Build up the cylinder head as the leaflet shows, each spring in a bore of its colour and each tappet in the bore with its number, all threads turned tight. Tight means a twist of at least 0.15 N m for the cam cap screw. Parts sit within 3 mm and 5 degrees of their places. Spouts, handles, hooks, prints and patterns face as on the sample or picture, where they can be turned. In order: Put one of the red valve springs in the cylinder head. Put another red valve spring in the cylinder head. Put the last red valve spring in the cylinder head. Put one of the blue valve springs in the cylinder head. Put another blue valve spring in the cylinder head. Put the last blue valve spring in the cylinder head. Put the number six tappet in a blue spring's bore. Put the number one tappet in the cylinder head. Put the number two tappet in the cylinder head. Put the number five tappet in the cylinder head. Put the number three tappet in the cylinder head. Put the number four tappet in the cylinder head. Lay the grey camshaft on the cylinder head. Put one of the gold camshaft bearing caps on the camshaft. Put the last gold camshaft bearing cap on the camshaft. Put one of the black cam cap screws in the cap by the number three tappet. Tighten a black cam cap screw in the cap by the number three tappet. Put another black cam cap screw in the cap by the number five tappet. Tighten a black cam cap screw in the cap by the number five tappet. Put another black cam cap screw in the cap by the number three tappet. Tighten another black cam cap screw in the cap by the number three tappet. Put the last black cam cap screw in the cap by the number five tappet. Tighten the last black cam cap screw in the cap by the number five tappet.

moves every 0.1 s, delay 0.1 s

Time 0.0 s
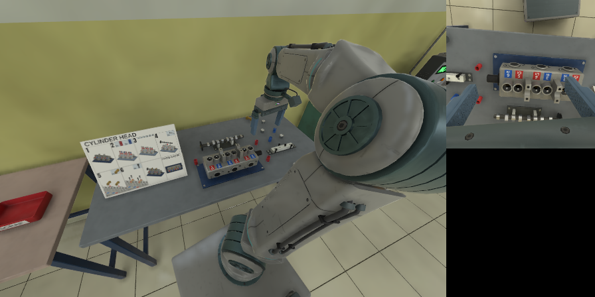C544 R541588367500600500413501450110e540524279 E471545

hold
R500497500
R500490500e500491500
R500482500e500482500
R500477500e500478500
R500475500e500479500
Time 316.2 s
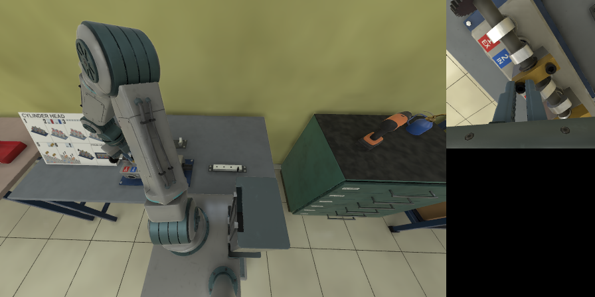C554 R395646342500600500553500585012e458530317 E411554

hold
hold
R500500500500524500500
R500500500500548500500
R500500500500558500500
R500500500500559500500
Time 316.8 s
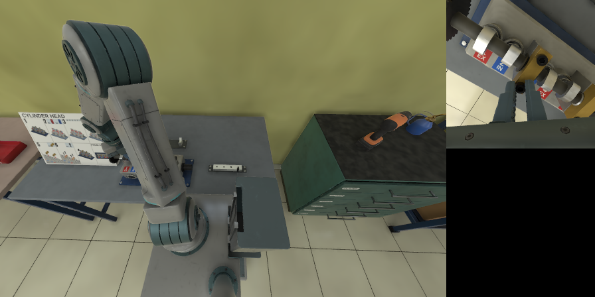C554 R395647341500600500585500553012e455529314 E411554

R501500500500559500500
R501500500500559499500
R501500500500559499500e492498491
R500500500500559499500
R500500500500559500500
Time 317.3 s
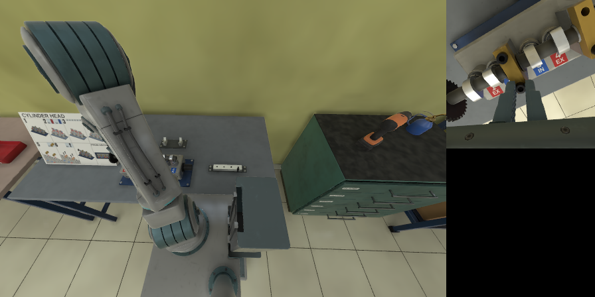C554 R395646341500600500586500449012e450527308 E411554

R500500500500559500500
R500500500500559500500
R500500500500559499500
R500500500500559499500
R500500500500558500500
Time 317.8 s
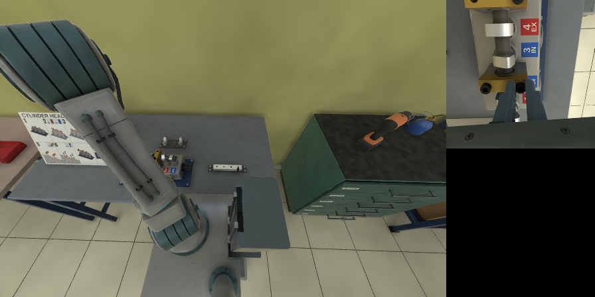C554 R395647341500600500494500400012e445526303 E411554

R500500500501558500500
R500500500501559500500
R500500500500559500500
R500499500500559500500e495500495
R500499500500559500500
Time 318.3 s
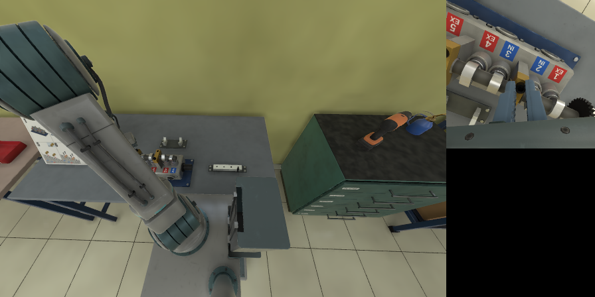C554 R395647341500600500409500459012e441526298 E411554

R500499500500559500500
R500499500500559500500
R500499500500559500500
R500499501501559500500
R500499501501559500500
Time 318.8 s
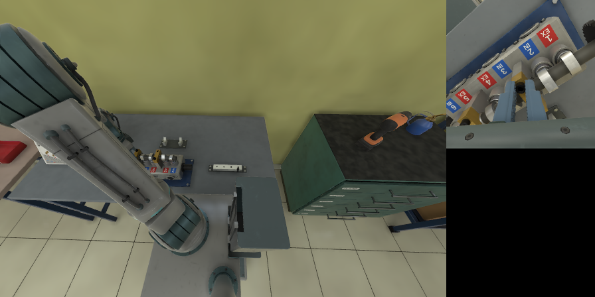C554 R395647341500600500422500563012e437526295 E411554

R500499501500559500500
R500499500500559500500
R500499500501559500500e494500493
R500499500501559500500
R501499500500560500500
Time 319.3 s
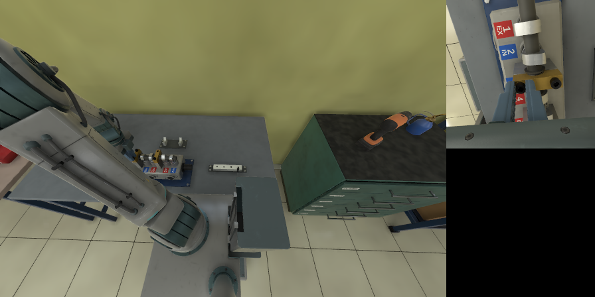C554 R395647341500600500530499595013e432527290 E411554

R500499500500556500500
R500499501500535500500
R500500501
R500500501500502500500
hold
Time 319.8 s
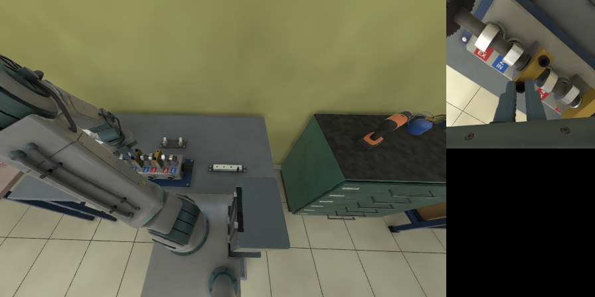C554 R395647341500600500575500567011e429527288 E411554

R500500501501500500523
hold
hold
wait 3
R501489500500496500500
R505478500500491500500
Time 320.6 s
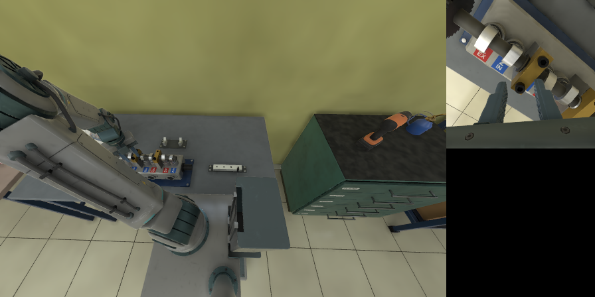C554 R395646341500600500574500567034e431527287 E411554

R522476500500477500500
R540481501500464500500
R551490502499460500500
R554498502499462499500
R553503502500465499500
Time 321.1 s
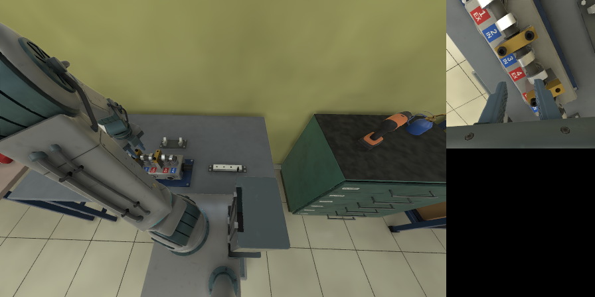C554 R410637342500600500536500593034e445521285 E411554

R553504502500466500500
R554506502500466500500
R554507502500467499500
R553507502500467499500
R553506502500467500500
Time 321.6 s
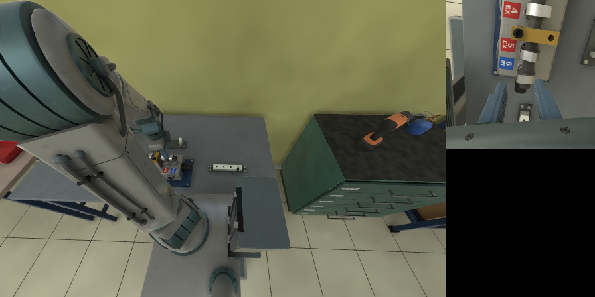C554 R442640344500600500468500595034e459519284 E411554

R553506503500467500500
R554506502500466499500
R554507502500466499500
R554507502500467499500
R553507503500467499500
